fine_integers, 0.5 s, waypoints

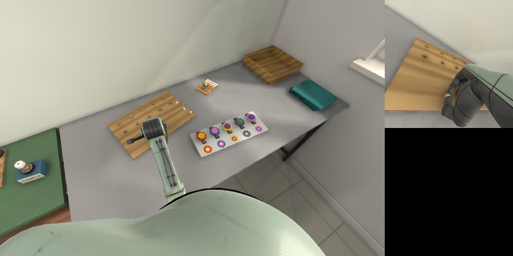R 445 397 13, 0 0 -100, 76 65 0, 1, tips 22 40 129, 24 68 131, 8 52 89, -13 48 80. Base. Head 24 54. Camera 97 30 741, 54 24 -81, 41 -91 0
44454,39707,1267,-13160,-28463,-39,106,2233,3997,12852,2444,6805,13068,815,5220,8900,-1347,4848,7952,0,0,0,4200,9438

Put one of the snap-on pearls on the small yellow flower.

44467,39660,2192,-13159,-28464,-36,0,2318,4810,12545,2601,6101,12701,822,5231,8080,-1345,4853,7241,1,-1,1,4194,9437
